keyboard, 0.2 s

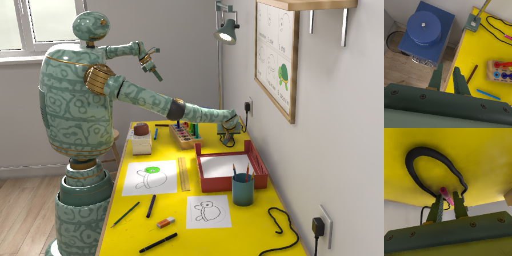R 144 753 1905, 1 71 71, -100 0 2, 22. L -204 535 2277, 52 85 11, 20 0 -98, 23. Base. Camera 769, -2 35 94, 100 4 0

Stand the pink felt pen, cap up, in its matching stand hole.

-
